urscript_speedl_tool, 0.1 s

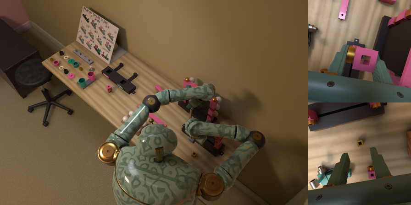R 192 1428 774, 17 97 18, 73 0 -69, 39. L 167 1353 967, -29 91 29, 69 -1 73, 40. Base. Camera 1641, -3 81 59, 100 3 0

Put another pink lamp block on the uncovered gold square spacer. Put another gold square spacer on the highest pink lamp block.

speedl(in_tool([0.000, 0.000, 0.000, 0.00, 0.00, 0.00]), a=5) # right
rq_move(165) # right
speedl(in_tool([-0.017, -0.002, 0.052, 0.00, 0.00, 0.00]), a=5) # left
rq_move(168) # left
set_base([0.000, 0.000, 0.00])
